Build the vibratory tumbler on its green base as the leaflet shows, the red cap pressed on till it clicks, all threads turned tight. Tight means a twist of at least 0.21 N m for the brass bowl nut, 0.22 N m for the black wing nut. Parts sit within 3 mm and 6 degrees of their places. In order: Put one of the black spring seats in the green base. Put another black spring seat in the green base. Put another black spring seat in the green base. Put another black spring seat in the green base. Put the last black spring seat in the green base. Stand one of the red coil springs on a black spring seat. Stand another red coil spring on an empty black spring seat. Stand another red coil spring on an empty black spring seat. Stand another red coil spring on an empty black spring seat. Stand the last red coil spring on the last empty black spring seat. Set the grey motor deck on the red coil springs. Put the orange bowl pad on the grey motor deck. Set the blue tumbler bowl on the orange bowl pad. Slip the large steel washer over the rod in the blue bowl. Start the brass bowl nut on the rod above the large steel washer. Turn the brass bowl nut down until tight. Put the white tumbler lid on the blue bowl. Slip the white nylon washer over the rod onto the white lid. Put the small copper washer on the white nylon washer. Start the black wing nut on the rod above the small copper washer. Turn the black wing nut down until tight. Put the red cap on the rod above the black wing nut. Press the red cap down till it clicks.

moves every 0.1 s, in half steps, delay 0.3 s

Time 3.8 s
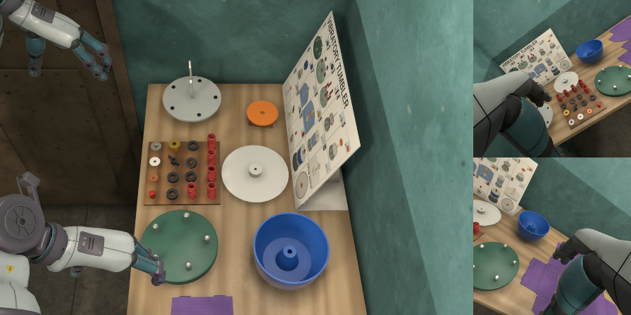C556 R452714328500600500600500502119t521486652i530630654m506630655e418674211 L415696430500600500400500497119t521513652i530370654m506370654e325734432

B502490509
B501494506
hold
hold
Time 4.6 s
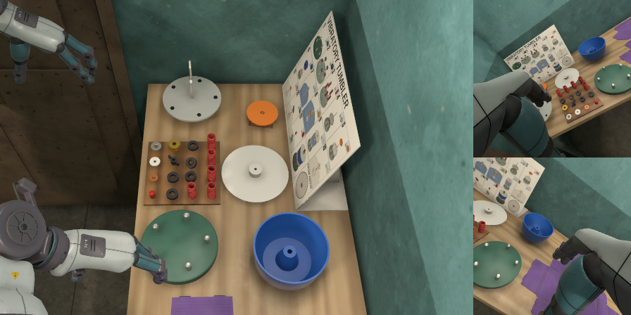C556 R452714327500600500600500507119t521486652i530630654m506630655e424674210 L409696428500600500400500492119t521513652i530370654m506370654e321734426

R498518499499500502500e486574510 L500516500499500502500e474496523
R498542501e473660525 L499538502499500504500e447496549
R496562501499500504500e465704539 L498554501e438500560
R499546502e463692552 L499546502e445500558
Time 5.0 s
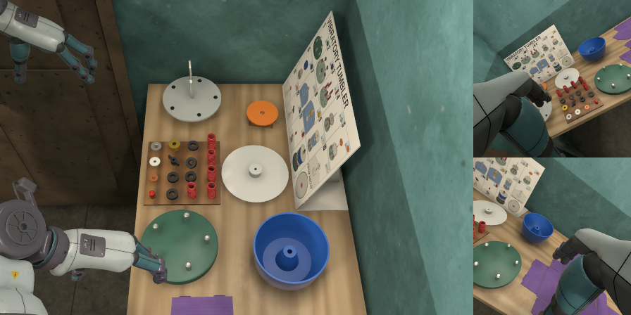C556 R452714327500600500600500507119t521486652i530630654m506630655e423679210 L409696427500600500400500492119t521513652i530370654m506370654e319734427

R502528499499500496500e462668562 L499530502e455494553
R502512499e461638567 L500514500499500496500e461486547
R502494499497502495500e463590560 L501498498e469476534
Re476538537 L500494500e481480515
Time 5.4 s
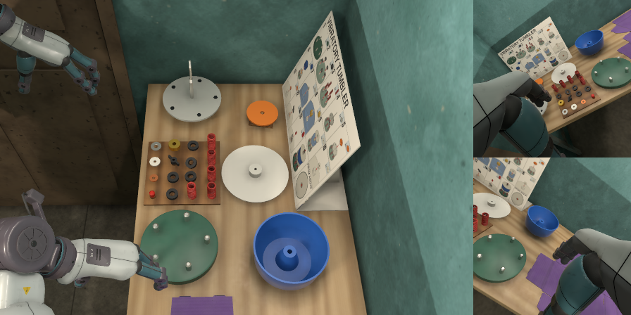C556 R451726327498600501600502508119t521486652i530630654m506630654e414720220 L409707428498600500400498492119t521514652i530370654m506370654e307733440

hold
R500504500 L500506500500500500500
hold
hold
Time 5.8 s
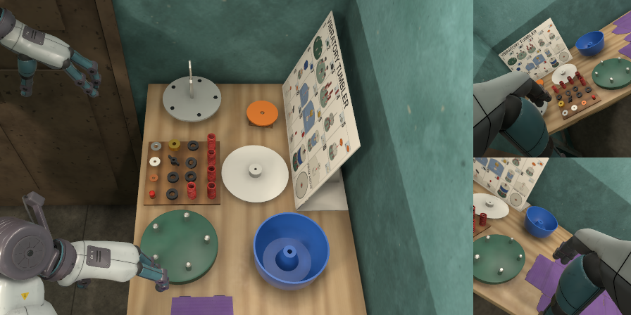C556 R452725327500600500600500507119t521486652i530630654m506630654e409732228 L409707428500600500400500492119t521514652i530370654m506370654e303729444

L501500498
L506500495500502500500
L511502491500506500500
L517502486498508499500
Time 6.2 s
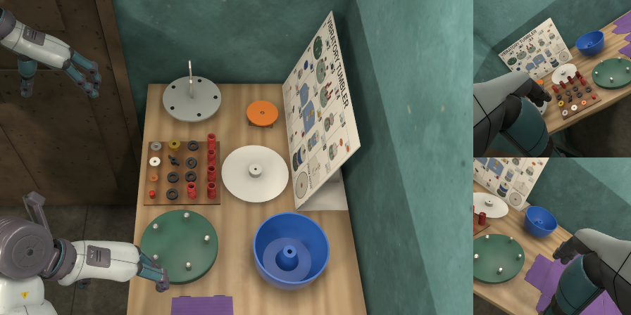C556 R452725327500600500600500507119t521486652i530630654m506630654e409732228 L409707428500600500400500492119t521514652i530370654m506370654e303730444

L522502482499510498500
L528502477499512498500e524500503
L532500472499514498500e530498505
L535500467497516497500e532496506
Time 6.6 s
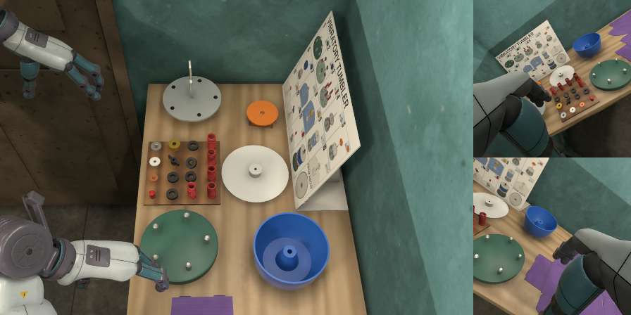C556 R452725327500600500600500507119t521486652i530630654m506630654e409732228 L412707425500600499400500496119t521514652i530370654m506370654e305729445

L538500464497518497500e534494506
L541502460497518497500e536492507
L543502455497520497500e538488507
L544502451497522497500
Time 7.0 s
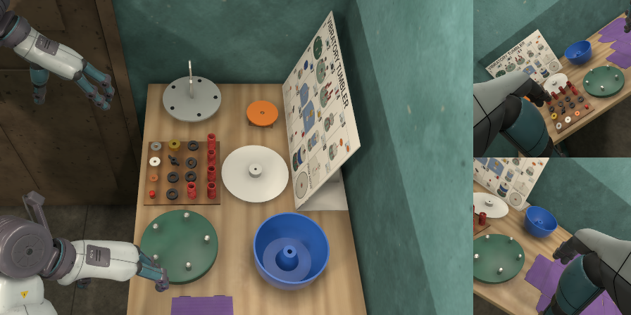C556 R452725327500600500600500507119t521486652i530630654m506630654e410732228 L419707419502600498400502507119t521514652i530370654m506370654e312728447

L547502449497524497500
L545502447497524497500e546484508
L546502445499524498500e542480513
L544504444497526497500e543476511
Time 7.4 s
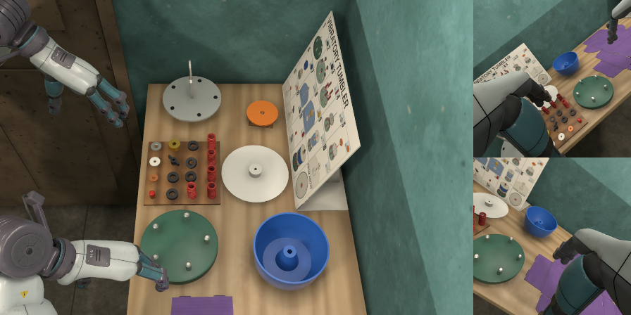C556 R452725327500600500600500507119t521486652i530630654m506630654e409732228 L429707409502600496403503523119t521514652i530370654m506370654e321724449

L544506444497526497500e543476509
L542508444497524497500e543474509
L540508445499524498500e543470511
L539510447499524498500e541468510
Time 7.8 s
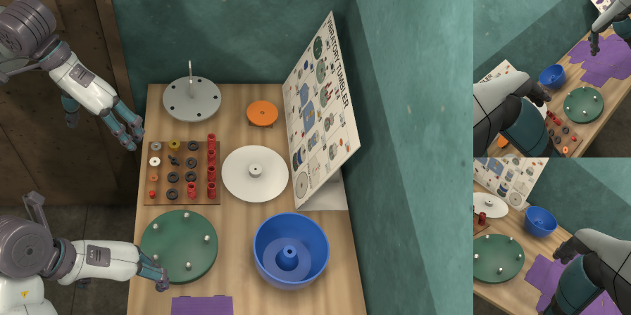C556 R452725327500600500600500507119t521486652i530630654m506630654e409732228 L438708397502600495409504540119t521514652i530370654m506370654e331719452

L538512451499522498500e538464512
L534516456498520499500e534462512
L531518459498518499500e531460514
L529518465498518499500e529458515
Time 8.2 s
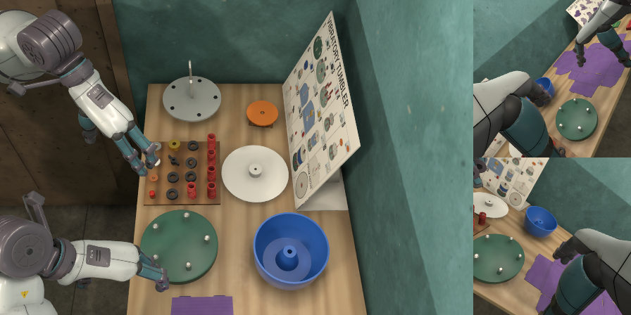C556 R452725327500600500600500507119t521486652i530630654m506630654e409732228 L447710386502600495417505556119t521514652i530370654m506370654e341711454

L528522471498516499500e527456515
L525522478498514499500e523454513
L523524486500512500500e519452514
L523526492500510500500e517452513
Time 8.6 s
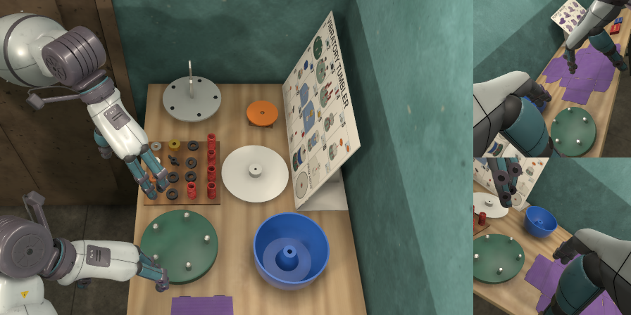C556 R452726327500600500600500507119t521486652i530630654m506630654e410732228 L454714378501600495426504567119t521514652i530370654m506370654e348702457

L521526498499510502500e515452513
L521528506499508502500e511454512
L521528515500504500500e507454512
L518528518500502500500e502458513
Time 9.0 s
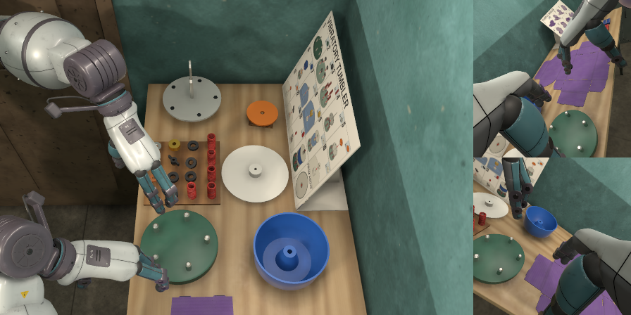C556 R452725327500600500600500507119t521486652i530630654m506630654e409732228 L459719375500600495432503573119t521514652i530370654m506370654e353692459

L516528522502502501500e503458511
L515526527e501458511
L514526529e496460511
L512526535501498498500e495464511
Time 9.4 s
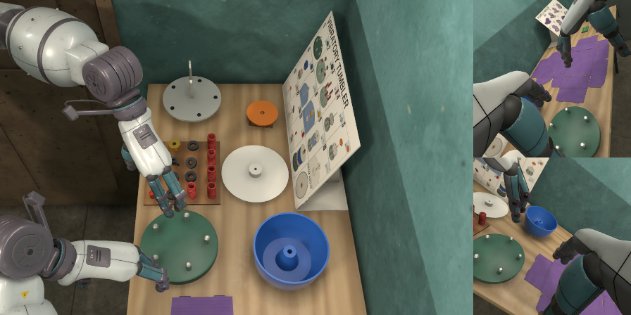C556 R452725327500600500600500507119t521486652i530630654m506630654e409732228 L463725378498600496434502575119t521514652i530370654m506370654e354683462

L512522537502496499500e495466509
L511522539e493472508
L509520538502496501500e493472508
L507520538502496499500e491474508
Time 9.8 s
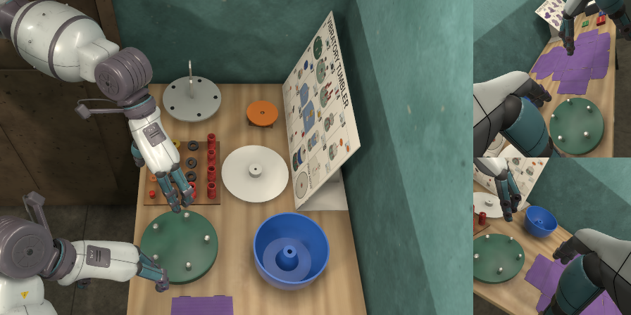C556 R452725327500600500600500507119t521486652i530630654m506630654e409732228 L466731385499600497434501575119t521514652i530370654m506370654e354675464

L507516538502496499500e492476506
L505514537501496498500e492480506
L505514533501496498500e492482506
L501514530502496499500e493486504
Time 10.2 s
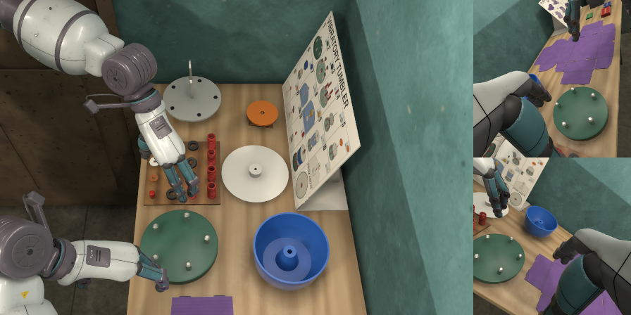C556 R452725327500600500600500507119t521486652i530630654m506630654e409732228 L468735393499600499432500573119t521514652i530370654m506370654e352670465

L503508526e495486503
L502510521500496500500e495488503
L501510517e495496503
L502502513e495494503
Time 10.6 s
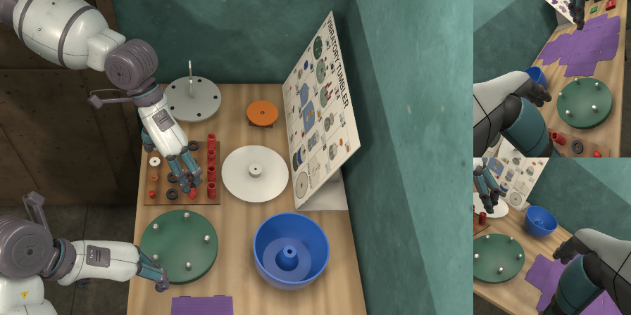C556 R452725327500600500600500507119t521486652i530630654m506630654e409731228 L469738400500600500430500571119t521514652i530370654m506370654e351666466

L500502508
L501500504
hold
hold
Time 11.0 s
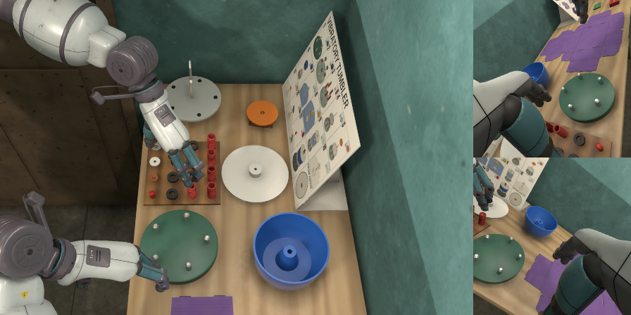C556 R452725327500600500600500507119t521486652i530630654m506630654e409732228 L469739403500600499429500570119t521514652i530370654m506370654e350665466

hold
Li498500500m500510500
Li496500500m500537493
Li493500499m501565468
Li494500499m502561450
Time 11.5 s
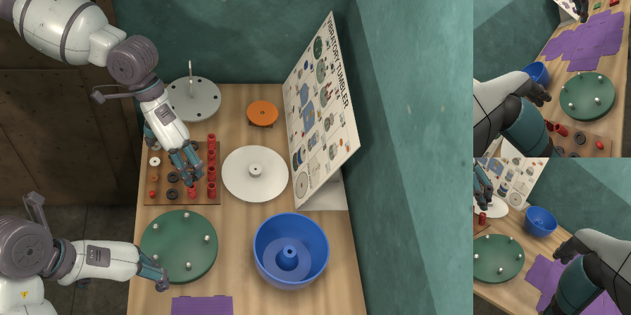C556 R452725327500600500600500507119t521486652i530630654m506630654e409732228 L469739404500600499429500570119t521514652i530370654m506372655e350665466

Lm503536448
Lm502512469
Li499500500
Lm500501496
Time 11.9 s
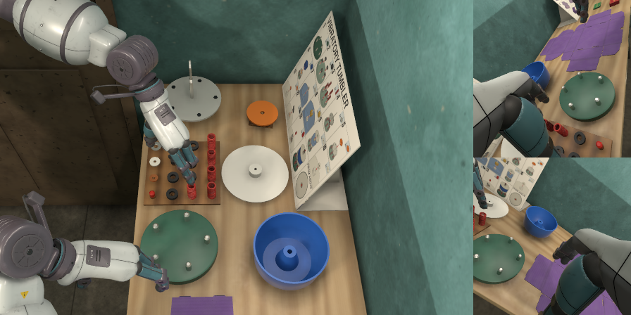C556 R452725327500600500600500507119t521486652i530630654m506630654e409732228 L469739404500600499429500570086t521514652i522371653m508443606e350665466

hold
R499500491 L499508498502500499500t500497501i500511502m500500499
R497500474 L497524495506502495500t500493501i500514502
R496500453 L495546488506504494500t500490501i500515501
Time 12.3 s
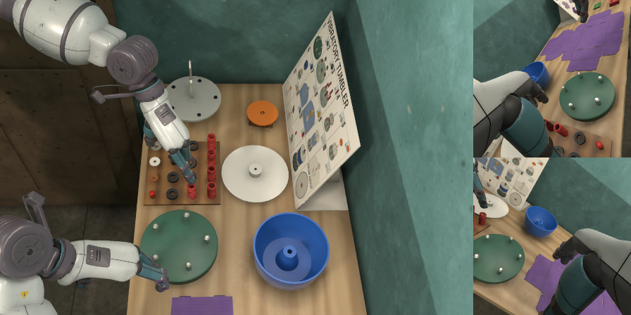C556 R452725327500600500600500507119t521486652i530630654m506630654e409732228 L469739404500600499429500570085t521514652i521371653m508446593e350665466

R496500432 L495566484509506490500t500489500i500512500
R494502419e474500421 L495574482512506489500t500490500i500511500
R493502414 L495572484510506488500t500490500i500511500
R493500414 L497562491507504492500t500490500i500511500
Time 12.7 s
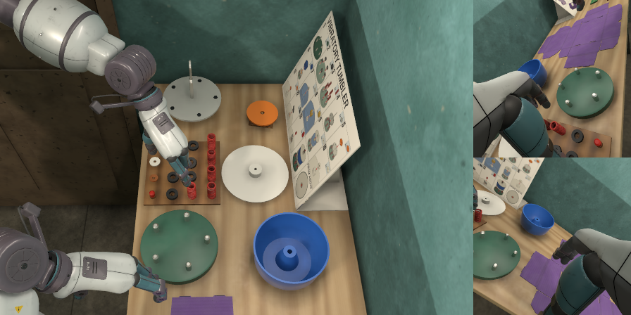C556 R451725318500600500600500507119t521486652i530630654m506630654e406733220 L469748402504600504431500572066t522503653i522388654m508446593e351668466

R492500416 L497552495t500489500i500511500e507510496
R494498419 L499538498t500488500i500511500
R494500417 L500526500501500498500t500488500i501510500
R494502419e456484418 L499516502t500489500i501505500
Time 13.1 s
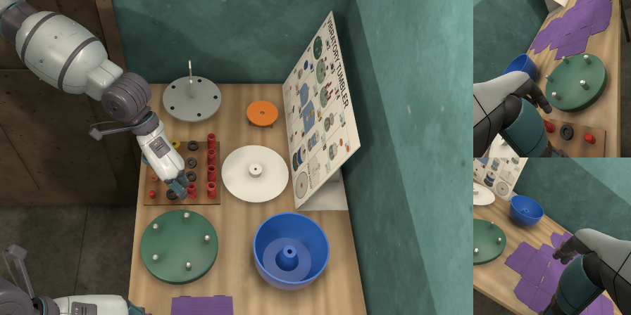C556 R449725300501600500600499507119t521486652i530630654m506630654e399732202 L468762400510599509433500574047t522491653i522402654m508446593e352672465

R492500424 Lt500490500i501504500
R495500436 L498502499t500499500i500503500
R495502446 Lt501489498i502516497m500500497
R498500460 Lt499500500i499500500m500499500
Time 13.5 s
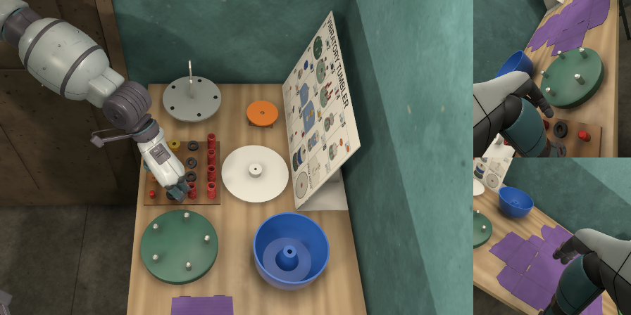C556 R448725283501600500600499507119t521486652i530630654m506630654e390729185 L468766400511599509433500574029t522477653i523410655m508446593e353672465

R498500472 Lt500497500m500500501
R498500485 Lt499500501
R500500494
hold
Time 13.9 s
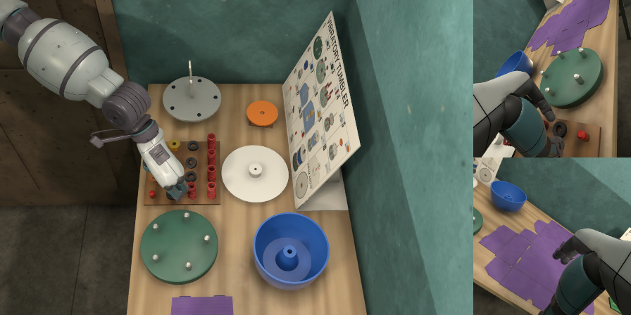C556 R447726273500600500600500507119t521486652i530630654m506630654e384727177 L468766400511599509433500574023t521473653i523415654m508445592e353673465

hold
hold
L502508501500502500500
L502518501
L502520501
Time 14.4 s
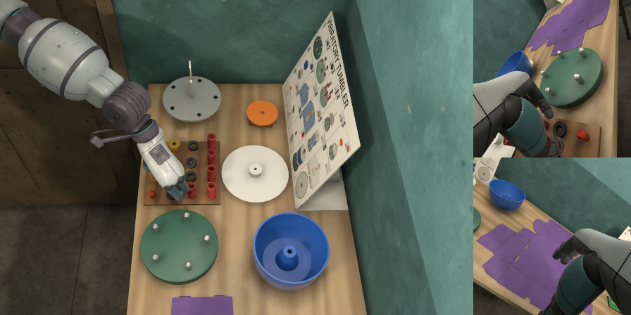C556 R447726273500600500600500507119t521486652i530630654m506630654e383727176 L468766400511599509433500574022t521472653i522412655m508446593e353673465

L500516500
hold
L500504500
hold
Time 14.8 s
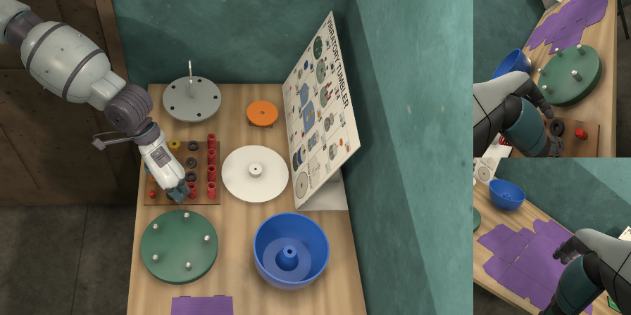C556 R447726273500600500600500507119t521486652i530630654m506630654e383727176 L468769400511599509434500575022t521472653i522412655m508446593e354674464

L500500500498500501500
L500500500
L500500500500500500500
hold
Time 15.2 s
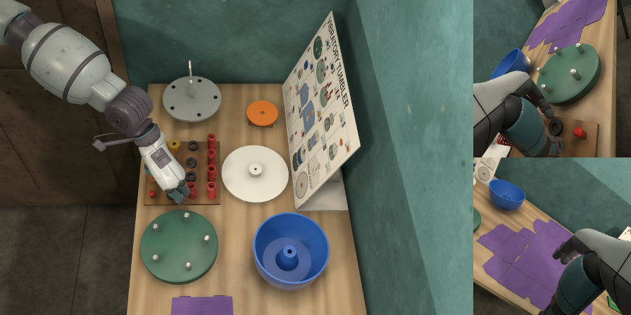C556 R447726273500600500600500507119t521486652i530630654m506630654e383727176 L468770400510599509434500575022t521472653i522412655m508446593e354674464

hold
Lt500497500i500501500
Lt500494500i500505500
Lt500494500i501508500
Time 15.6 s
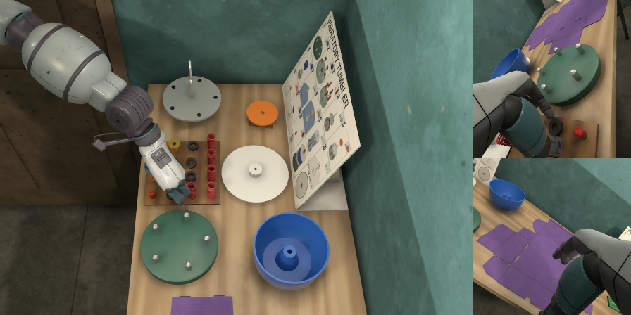C556 R447726273500600500600500507119t521486652i530630654m506630654e383727176 L468770400510599509434500575022t521471653i522412655m508446593e354674464

Lt500495500i501505500
Lt500496500i501505500
Lt500501500i500501500
Lt500497499i500504499m500500499
Lt501493498i501508498m500501496
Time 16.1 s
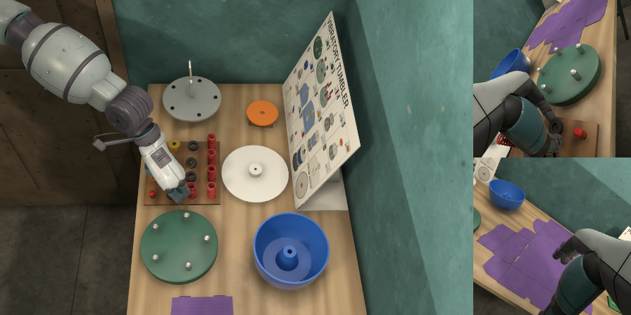C556 R447726273500600500600500507119t521486652i530630654m506630654e383727176 L468770400510599509434500575013t521465653i523418655m508446593e354674464

L500498500t501490497i501509497
L500486500i501509498m500500496
L501470496t500490498i501509498m500500496
L504456480t501490498m500500496
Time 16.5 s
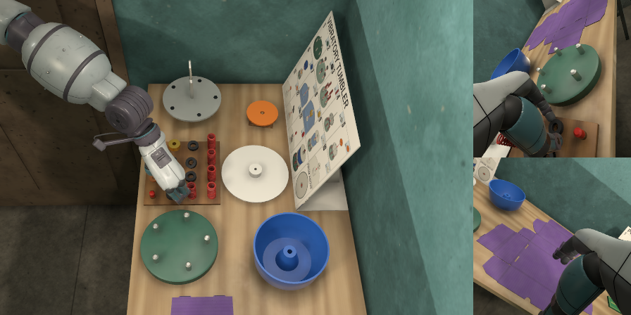C556 R447726273500600500600500507119t521486652i530630654m506630654e383727176 L468770400510599509434500575011t522465653i523420654m509447590e354674464

L510452459i502510498m500500496
L518454434t501490498m500500496
L522462415m500500496e548498481
L524478401i501510497m500500496e560502474
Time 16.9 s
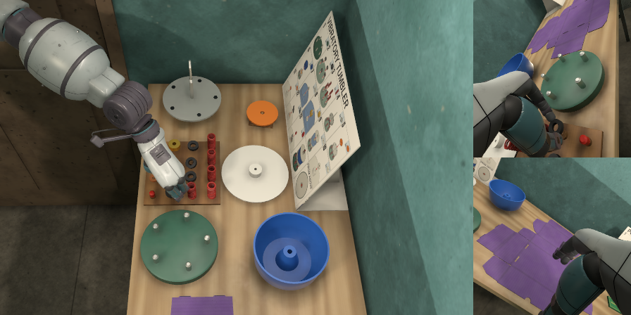C556 R447726273500600500600500507119t521486652i530630654m506630654e383727176 L469761396511599509434501575010t522464653i523420655m509446585e354672464

L525492397e566512468
L523502398m500499498e566520464
L523500405e562518462
L519498416
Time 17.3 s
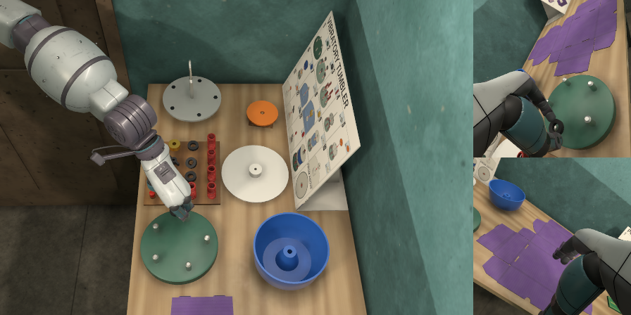C556 R447726273500600500600500507119t521486652i530630654m506630654e384727176 L474756376510599509434500575011t522465653i523421654m509446580e366674459

L516502427t501489497m500499499
L514502440
L513502452
L507506471
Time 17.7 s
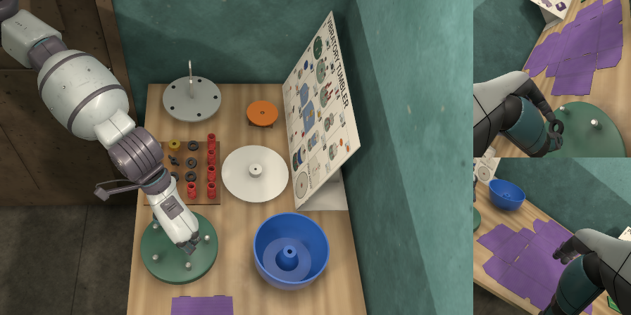C556 R447726273500600500600500507119t521486652i530630654m506630654e384727176 L479756357510599509433500575011t522465653i523421654m509445579e378677451

L503510484
L500508494
hold
hold
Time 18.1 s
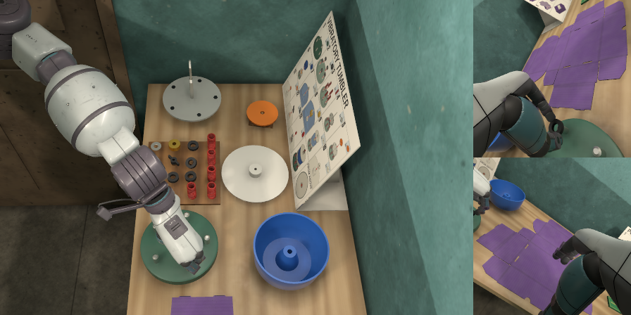C556 R447726273500600500600500507119t521486652i530630654m506630654e384727176 L480758350510599509433500575011t522464653i523421654m509444579e383680447

hold
L504506499
L508512500
L506514500
L504516501
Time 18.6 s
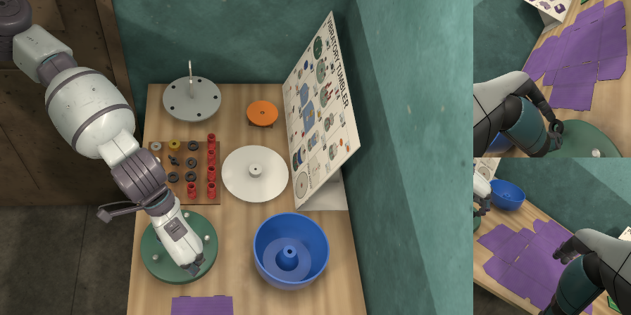C556 R447726273500600500600500507119t521486652i530630654m506630654e384727176 L480758350510599509434500575011t522464653i523421654m509444579e383680447

L499522502
L499526502e501504496
L500524500
L501516498
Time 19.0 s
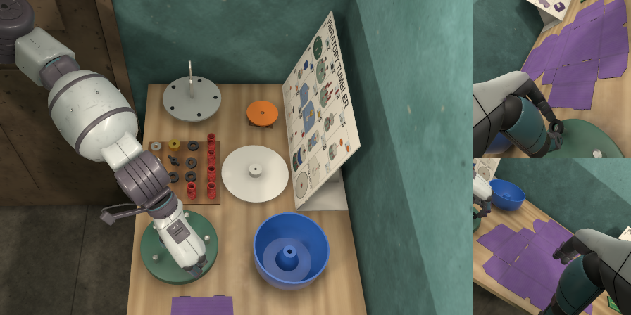C556 R447726273500600500600500507119t521486652i530630654m506630654e384727176 L482761350510599509434500575011t522464653i523421654m509444579e383682446

L498512499
hold
hold
hold
